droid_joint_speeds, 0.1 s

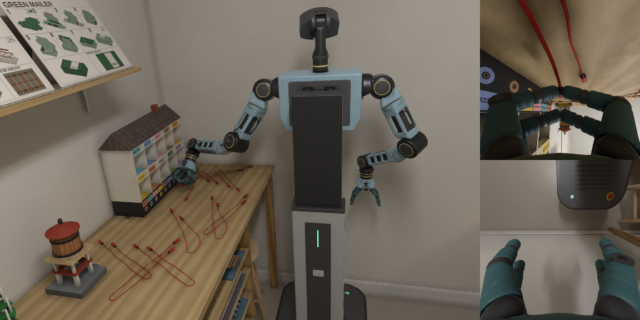R joints -6 33 -45 91 20 -64 -48, 264 -199 728, 0 0 -100, 0 100 0, 112, tips 19 -66 131, 19 66 131, -19 66 131, -19 -66 131. L joints -10 27 57 64 -20 -95 17, 23 682 892, -70 16 -70, -22 -98 -1, 2, tips 19 9 109, 19 -9 109, -19 -5 108, -19 7 108. Torso joints 860. Base. Camera -1554 -120 1681, 89 27 -36, 26 -96 -8

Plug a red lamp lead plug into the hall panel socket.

[0.00, 0.00, 0.00, 0.00, 0.00, 0.00, 0.00, 0.00, 0.000, 0.000, 0.000, 0.000, 0.000, 0.000, 0.000, 0.000, 0.000, 0.000, 0.000, 0.000, -0.19, -0.15, -0.08, 0.42, 0.04, 0.08, -0.25, 1.00, 0.000, -0.020, -0.020, 0.000, 0.030, -0.020, 0.000, 0.030, -0.020, 0.000, -0.030, -0.020, 0.000, 0.000, 0.000, 0.00]
